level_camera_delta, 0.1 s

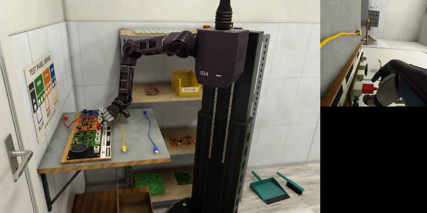R -270 515 1044, -72 53 -45, 30 -35 -89, 18, tips 12 18 104, 13 61 105, 5 37 61, -8 34 54, -18 33 48. Base. Camera 1434, 1 37 93, 100 -2 0

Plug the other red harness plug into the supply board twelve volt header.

R517489522501509497499t500500500i500499500m500500500r500500502l500500501 B500500500
